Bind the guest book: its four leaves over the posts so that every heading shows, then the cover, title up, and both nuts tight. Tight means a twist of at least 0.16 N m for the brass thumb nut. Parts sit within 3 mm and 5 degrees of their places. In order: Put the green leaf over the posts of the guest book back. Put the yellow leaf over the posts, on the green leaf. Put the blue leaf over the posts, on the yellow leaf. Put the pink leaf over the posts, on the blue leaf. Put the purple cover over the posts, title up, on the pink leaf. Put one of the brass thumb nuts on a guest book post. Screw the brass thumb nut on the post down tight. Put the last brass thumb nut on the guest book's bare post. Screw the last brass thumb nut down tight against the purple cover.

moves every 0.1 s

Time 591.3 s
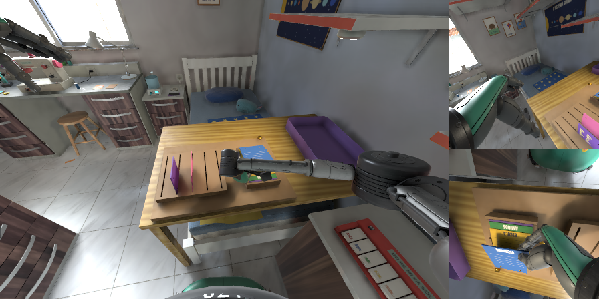C543 R528614352545527585493596473000t514540623i524550625m506552625r490543556l478541551e582561296 L402525344540588526497530405096t515512623i521394624m504394625r487393622l472396602e392562268 E498541

R500503500
hold
hold
R500499500498500500500t507530485i494482492m499485491
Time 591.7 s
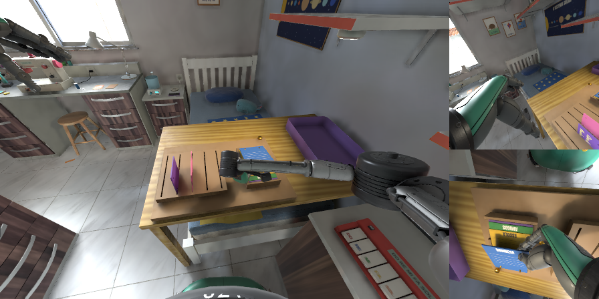C543 R528614352545527585493596473000t514540623i524550625m506552625r490543556l478541551e582561296 L402525344540588526497530405096t515512623i521394624m504394625r487393622l472396602e392562268 E498541

R500498500495500500500t502511496i498494497m500495497
R500497500490500499500t500499500i499500500m500501500
R500496500486500497500t500499500i500502500
R500496500483500497500t500499500i500502500m499502500
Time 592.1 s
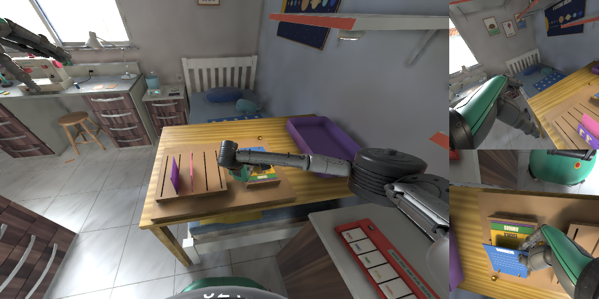C543 R528614352545540580495591458001t514537624i524552626m506554625r490543556l478541551e580560297 L402525344540588526497530405096t515512623i521394624m504394625r487393622l472396602e392562268 E498541

R499496498483500497500t500499500i500502500m500502500
R497497491489500498500t500495500i500507500m500505500r500499501l500499501
R495498484495500499500t501490500i499514499m500510500r500497503l501498503
R496499484t501492500i500512500r500498506l501498505
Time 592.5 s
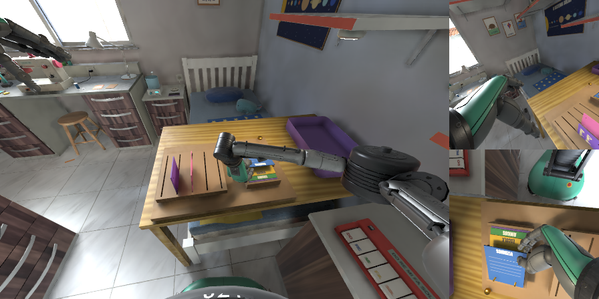C543 R526613347546550574498584445017t514530624i524561625m506561625r490540558l478540553e578559298 L402525344540588526497530405096t515512623i521394624m504394625r487393622l472396602e392562268 E498541

R497500488t501497500i500507500m500506500r500499504l500500504
R499500494i500501500r500500503l500500503
R500500498r500500502
Rr500500502l500500502
Rr500500502
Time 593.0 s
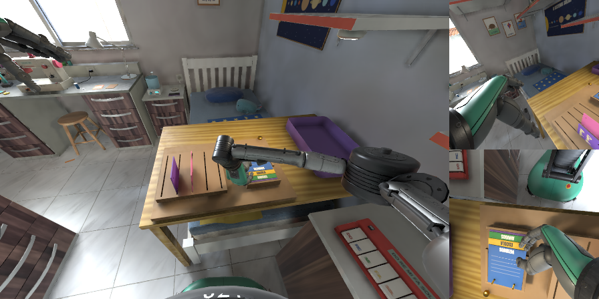C543 R526613345546549574497584445021t515529624i524565625m506565625r490540563l478540558e578560298 L402525344540588526497530405096t515512623i521394624m504394625r487393622l472396602e392562268 E498541

R500499499t500497500i500503500m501503500r500500502l500500502
R498496495500501503500t500493500i500507500m501506500r500500502l501500501
R494491491501502506500i500506500r500500502l501500501
R488483483502504512500m500504500
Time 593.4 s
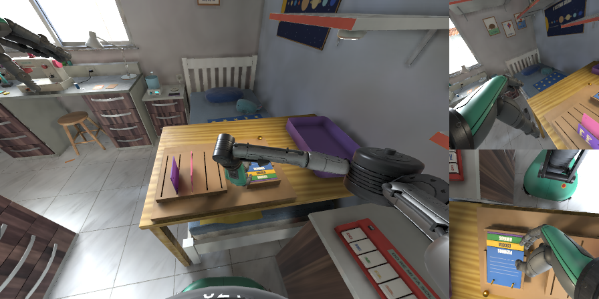C543 R524611342545552573491584446033t515523624i524571625m507571625r490540566l479540559e579560297 L402525344540588526496530405096t515512623i521394624m504394625r487393622l472396602e392562268 E498541

R482478477503505518500l500499501
R478480479503506523500
R475485483503507525500
R473489487503508525500
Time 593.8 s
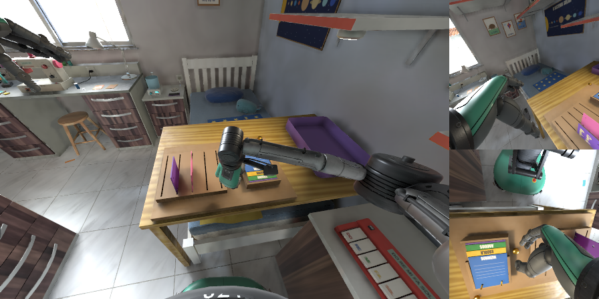C543 R513603333532562572458577452035t515522624i524571625m507572625r490540566l478539560e585562294 L402525344541588526496530405096t515512623i521394624m504394625r487393622l472396602e392562268 E498541

R472491489503507525500
R472492490504507526500e510509491
R472493490504507526500
R473494490504507525500
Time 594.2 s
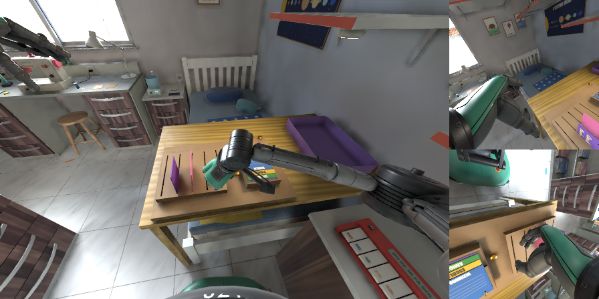C543 R501600329515567573427557462035t515522624i524571625m506572625r490540566l478539560e589566290 L402524344541588526496530405096t515512623i521394624m504394625r487393622l472396602e392562268 E498541

R473494490504507525500
R473494491504507526500
R472495491504507526500
R472497491504507526500
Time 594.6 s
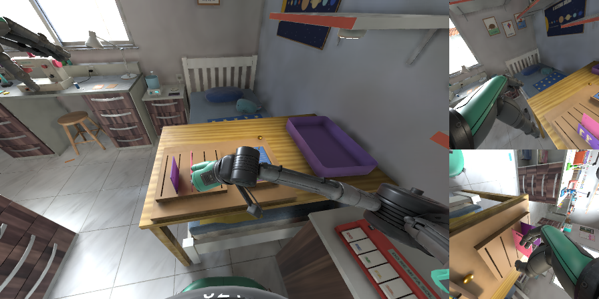C543 R488598325498566575407527473035t515522624i524571625m506572625r490540566l478539560e591574284 L402524344540588526496530405096t515512623i521394624m504394625r487393622l472396602e392562268 E498541

R472498491504507525500
R474498492504506524500
R477499493503505521500
R483500496503504515500
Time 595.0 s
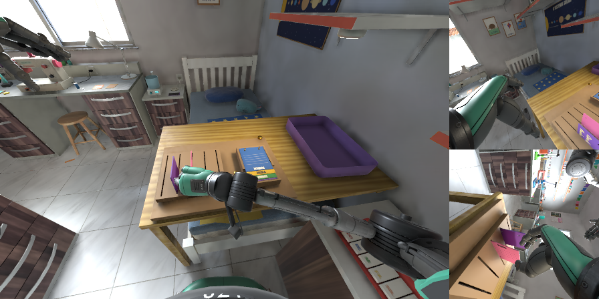C543 R477597322484559579402496482035t515522624i524571625m506572625r490540566l478539560e589585275 L402524344540588526496530405096t515512623i521394624m504394625r487393622l472396602e392562268 E498541

R489500497502503510500
hold
hold
hold
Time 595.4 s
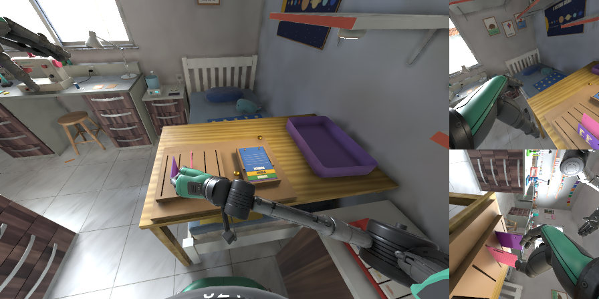C543 R475597321482557580402490484035t515522624i524571625m506572625r490540566l478539560e588588271 L402524344540588526497530405096t515512623i521394624m504394625r487393622l472396602e392562268 E498541

R497503504501500501500t500502500i500497500m500497500
R495507509502500502500t500504500i500495500m500495500
R493512514502501503500t500504500i500495500m500495500
R493515518t500504500i500495500m500495500
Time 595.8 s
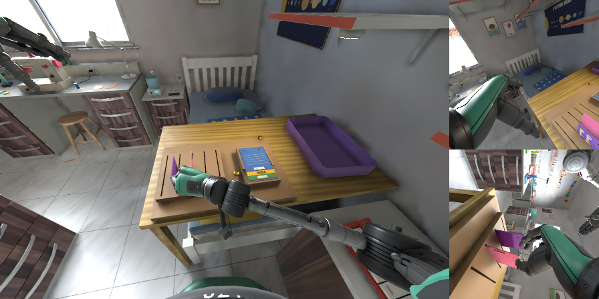C543 R473601326480555581402487485026t515526624i524566625m506567625r490540566l478539560e586589271 L402524344540588526497530405096t515512623i521394624m504394625r487393622l472396602e392562268 E498541

R495513517501500501500t500503500i500495500m500495500
R497508513t500503500i500495500m500495500
R499504506t500503500i500495500m500495500
Rt500504500i500495500m500495500
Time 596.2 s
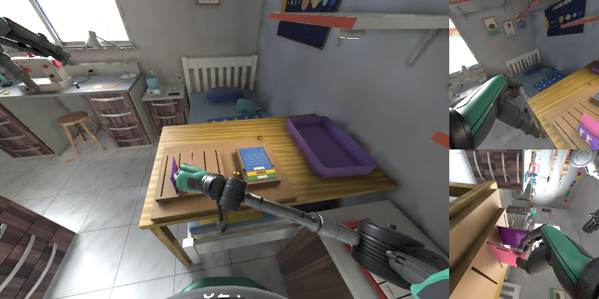C543 R471604331480554581402487484017t515529624i524560626m506561625r490540566l478539560e584590271 L402524344540588526497530405096t515512623i521394624m504394625r487393622l472396602e392562268 E498541

R500500500i500495500m500495500
Rt500504500i500495500m500495500
Rt500504500i500494500m500495500
Rt500504500i500494500m500495500
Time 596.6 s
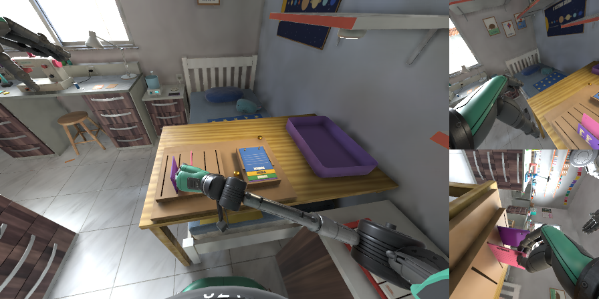C543 R471604331480554581402487484006t515534624i524554626m506554626r490540566l478539560e584590272 L402524344540588526497530405096t515512623i521394624m504394625r487393622l472396602e392562268 E498541

Rt500504501m500495500
Rt500504500
Rt500501500m500499500
Rt501515495i498492497m499493496r500500499l501501499
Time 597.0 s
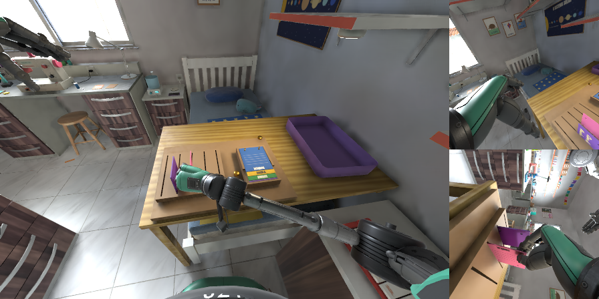C543 R471604331480554582402487484001t515536625i524551626m507552626r490540566l478539560e584590272 L402524344540588526497530405096t515512623i521394624m504394625r487393622l472396602e392562268 E498541

Rt503529486i495484493m498486491r500500497l501500497
Rt505540477i494479489m498480487l501500497
Rr500500497l501500497
Rt506540477i491481490m497479487r500500497l501500497
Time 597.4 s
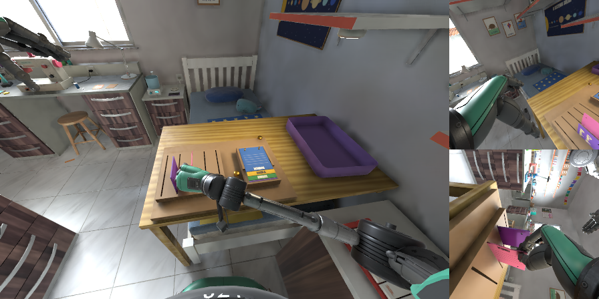C543 R471604331480554581402487484000t514539624i523549625m506551625r490540563l479539556e584590272 L402524344540588526497530405096t515512623i521394624m504394625r487393622l472396602e392562268 E498541

Ri493479489r500500497
R500497500r500500497l500500498
R501492500
R502485500r500501497l500500498
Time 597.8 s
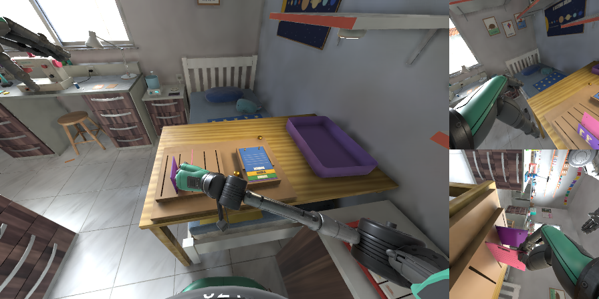C543 R472602331480554581402487484000t515538624i524549625m506550625r490540559l479539554e585589272 L402524344540588526497530405096t515512623i521394624m504394625r487393622l472396602e392562268 E498541

R502478500500500498500
R503476501501499493500
R505480503501498484500r499501499l500501499
R509485505500498478500
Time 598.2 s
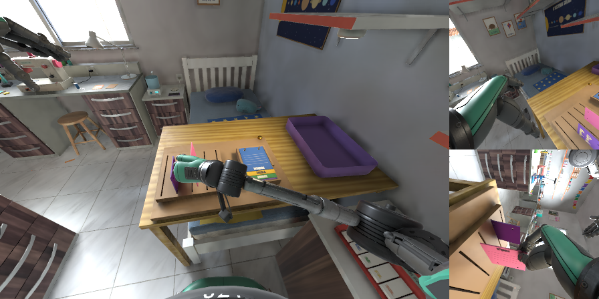C543 R474593332487556582402503483000t515538624i524549625m506550625r490541557l479540552e584583280 L402524344540588526496530405096t515512623i521394624m504394625r487393622l472396602e392562268 E498541

R516490508500497476500
R523494512500497475500r500501499l500501499
R530498515500497475500
R534501517500497475500
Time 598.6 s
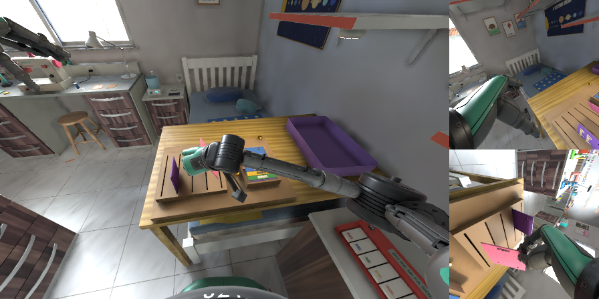C543 R485591337505557582410538479000t515538624i524549625m506550625r490542556l478541551e583572290 L402524344540588526497530405096t515512623i521394624m504394625r487393622l472396602e392562268 E498541

R537502518500497475500r500502499l500501499
R537503518500497475500
R536504518501497475500
R535506517501497475500
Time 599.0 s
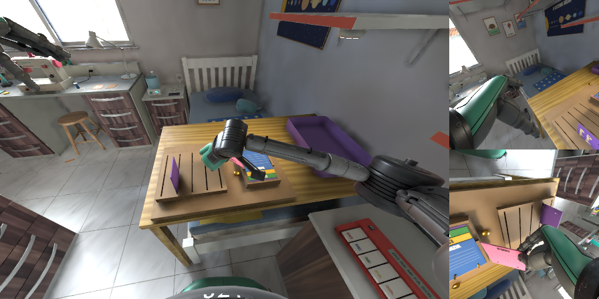C543 R501592345521551584432569476000t515538624i524549625m506550625r490544556l478542550e586563294 L402524344540588526497530405096t515512623i521394624m504394625r487393622l472396602e392562268 E498541

R533507516500498475500
R531509515500498475500
R528511514501497475500
R526513512501497475500
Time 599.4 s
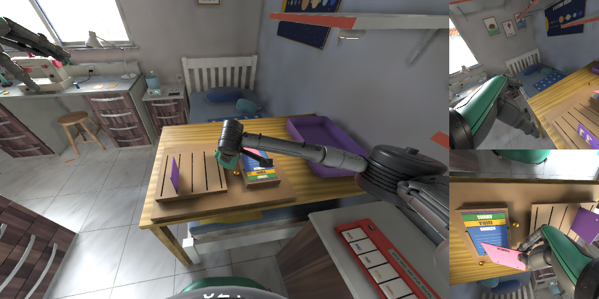C543 R515596351535539585462589474000t515538624i524549625m506550625r490544556l478542550e584558296 L402524344540588526497530405096t515512623i521394624m504394625r487393622l472396602e392562268 E498541

R524515511500497475500
R521516509500497476500
R517516508501498478500
R513513506501498483500
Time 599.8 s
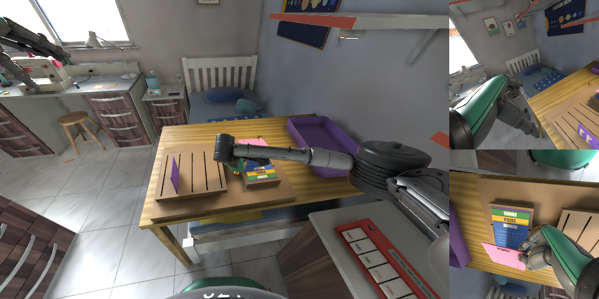C543 R524603356543525587496597474000t515538624i524549625m506550625r490544556l478542550e580557298 L402524344540588526497530405096t515512623i521394624m504394625r487393622l472396602e392562268 E498541

R509509504500499488500
R505505501500499493500
hold
R500500500
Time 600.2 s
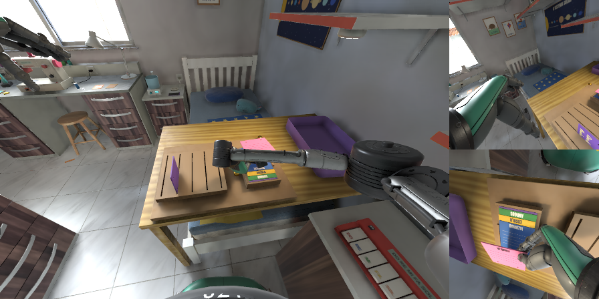C543 R526604356544521588505597475000t515538624i524549625m506550625r490544556l478542550e578557299 L402524344540588526497530405096t515512623i521394624m504394625r487393622l472396602e392562268 E498541

hold
hold
R500502499499500501500
R500504499497500502500
R500506500495500503500
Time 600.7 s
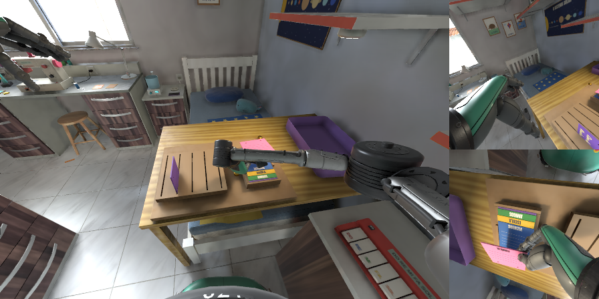C543 R525605356543523587503596473000t515538624i524549625m506550625r490544556l478542550e578557299 L402524344540588526497530405096t515512623i521394624m504394625r487393622l472396602e392562268 E498541

R501508500494501504500
R501508500495501503500
R500507499t508540477i493478489m498479486
R500504499
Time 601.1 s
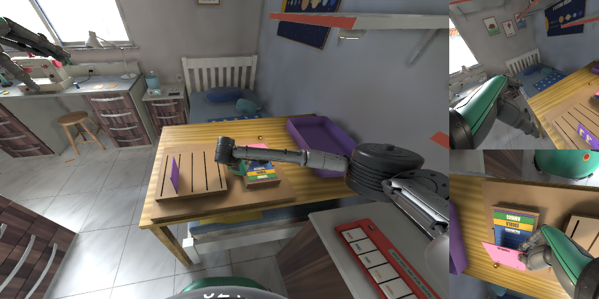C543 R526609356543531585499594467000t515538624i524549625m506550625r490544556l478542550e579558298 L402524344540588526497530405096t515512623i521394624m504394625r487393622l472396602e392562268 E498541

hold
R500500500
hold
hold
hold
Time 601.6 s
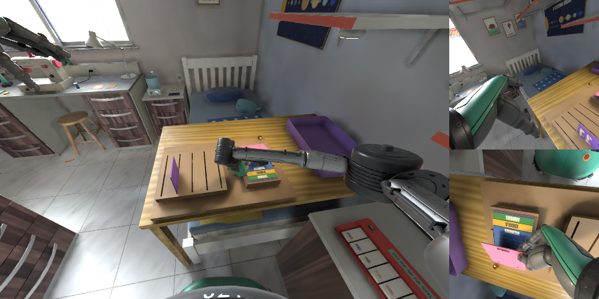C543 R526610356543531585499594467000t515538624i524548625m506550625r490544556l478542550e578558298 L402524344540588526497530405096t515512623i521394624m504394625r487393622l472396602e392562268 E498541

R500502500
R500506500
R500507500
R500506500
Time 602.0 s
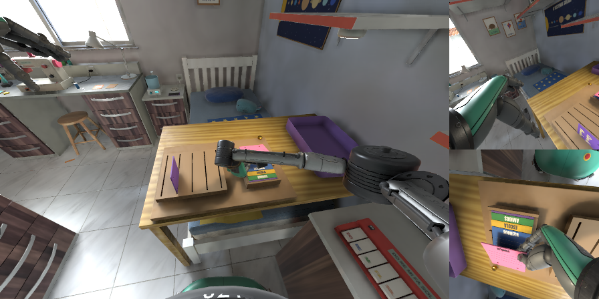C543 R526612356543531585499594467000t515538624i524548625m506550625r490544556l478542550e578559298 L402524344540588526497530405096t515512623i521394624m504394625r487393622l472396602e392562268 E498541

R500504500
hold
hold
hold
R501500500
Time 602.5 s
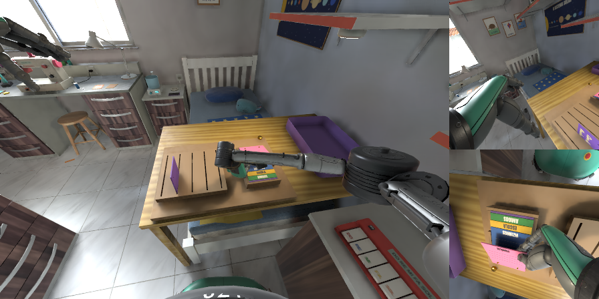C543 R526613356543531585499594467000t515538624i524548625m506550625r490544556l478542550e578560298 L402524344540588526497530405096t515512623i521394624m504394625r487393622l472396602e392562268 E498541

R501500501
hold
R499499501
R499499500
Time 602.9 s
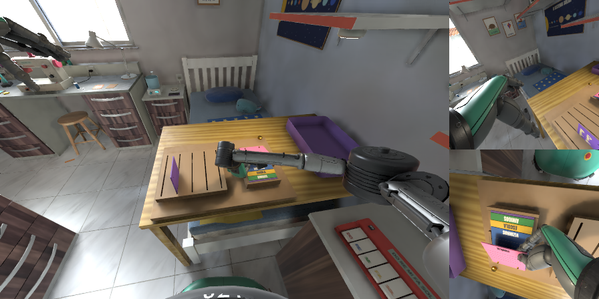C543 R526613357543531585499594467000t515538624i524548625m506550625r490544556l478542550e578560298 L402524344540588526497530405096t515512623i521394624m504394625r487393622l472396602e392562268 E498541

R499500499
R500500498
R501500499
hold
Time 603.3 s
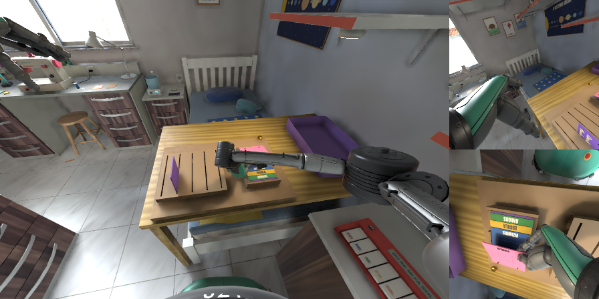C543 R526613356543531585499594467000t515538624i524548625m506550625r490544556l478542550e578560298 L402524344540588526497530405096t515512623i521394624m504394625r487393622l472396602e392562268 E498541

hold
hold
R500499500497500499500t504522491i497489495m499489494
R500498500494500499500t500499500i500501500m500499500
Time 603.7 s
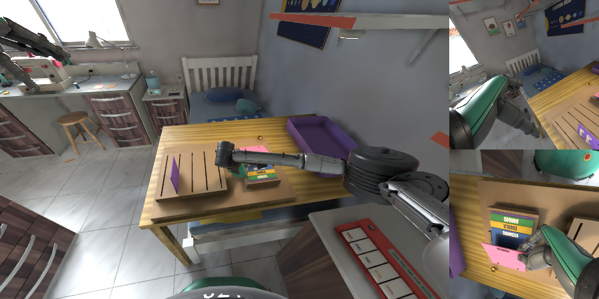C543 R526613356543532584500594465000t515538624i524549625m506550625r490544556l478542550e578560298 L402524344540588526497530405096t515512623i521394624m504394625r487393622l472396602e392562268 E498541

R499496501490500498500m500501500
R499495501487500498500t500499500i498501501m500502500
R500495500484500497500t500499499i500501500m500502499
R500495498484500497500t500498500i500502500m500503500
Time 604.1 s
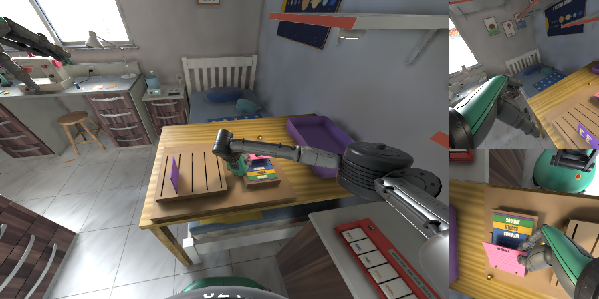C543 R526612356544545577503586448002t515535624i524551626m506552625r490544556l478542550e574558299 L402524344540588526497530405096t515512623i521394624m504394625r487393622l472396602e392562268 E498541

R497496491489500498500t500493500i500511500m500509500r500498504l500499503
R496498485495500499500t500490500i501519499m500512500r500499503
R496499484t500493500i500516500r500498507l501498506
R497499488t500499500i500507499r500499504l501499503
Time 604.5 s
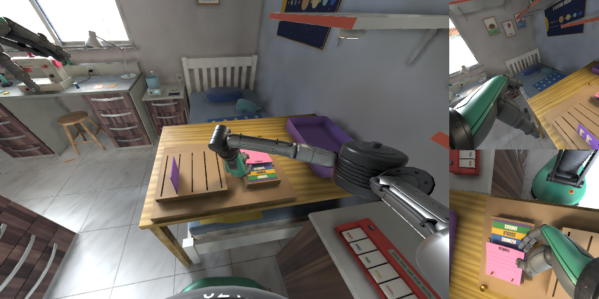C543 R524611351545552573505580440024t515526624i524565625m506563625r490542560l478540554e573558300 L402524344540588526497530405096t515512623i521394624m504394625r487393622l472396602e392562268 E498541

R498500493t500503500r500500504
R500500498499500500500i500498500r500500502l500500502
R500500500r500500502
R500500500500500500500r500500502
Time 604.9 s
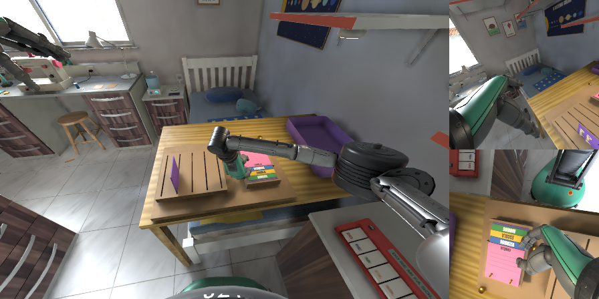C543 R524611349545553572505579439022t515528624i524565625m506565625r490541564l478540557e573558300 L402524344540588526497530405096t515512623i521394624m504394625r487393622l472396602e392562268 E498541

Rr500500502l500500502
Rr500499501 Lr500502500
Rr500499501 Li501500500m501500500r500520501l501508504
Li502500500r501552487l503537506
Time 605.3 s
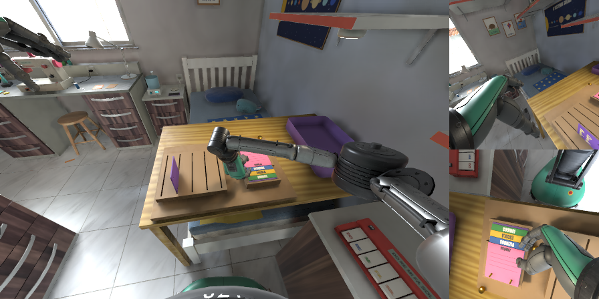C543 R524611349545552572505579439022t515528624i524565626m506565625r490541566l478540559e573558300 L402524344540588526497530405096t515512623i521394624m504394625r487399622l472397603e392562268 E498541

Li502500500m502500500r502562457l507561486
Rl501499500 Lr502541447l506553460
Lr502514461l505526456
Lr501501487l501504474
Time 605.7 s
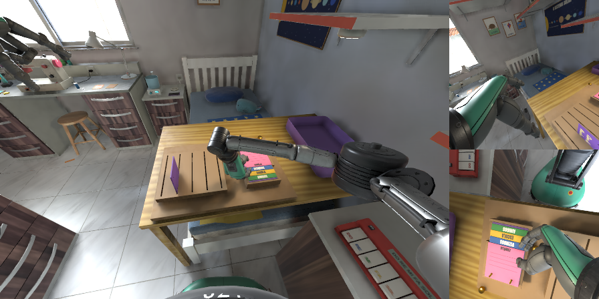C543 R524611349545553572505579439022t515528624i524565626m506565625r490540566l479539559e573558300 L402524344540588526497530405096t515512623i523394624m506394625r490460571l479462572e392562268 E498541

Lr500500498l500500492
Rt500497500i500503500m500503500 Lt500498501i500506501m500503500r500500497l500500495
R502498498500502502500t500495500i500506500m500506500 L502502501500501500500t500492501i500511501m500508500
R504497496501506504500i500505500 L503504502500503501500t500489501i501514501m500512500
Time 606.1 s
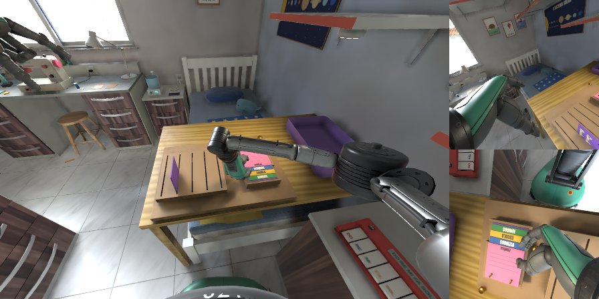C543 R524611349545553572503579439027t515526624i524568626m506568625r490540566l479539559e574558299 L402525344541588526496530405095t515509624i523401625m506397625r490460567l479461561e392562268 E498541

R509496493501512508500 L506508503499505502500t500488501i501512500m500512500
R512494491502516511500 L509512504499508502500t500488500i500511500m500512500
R515494490502519514500e524501491 L513517506499511502500t500488500i500511500m500512500
R516496490502522515500 L515521508498513503500t500488500i500512500m500512500
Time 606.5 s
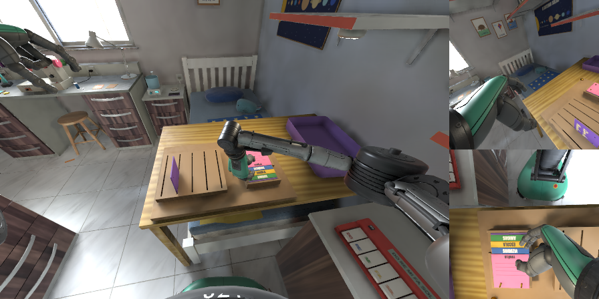C543 R529609345551559563478579443032t515524624i524570626m506571625r490540566l479539559e581559297 L406530346541589520484528405064t515494624i524416626m506413625r490460566l479461560e394564269 E498541

R516498492502523515500 L517524509498514504500t500488500i500506500m500512500
R516501494502523514500 L517526509498515503500t500490500i500505500m500505500
R517501496502523513500 L518526508499516502500t500497500i500503500m500505500
R517502497502524513500 L519527507499517502500t500497500
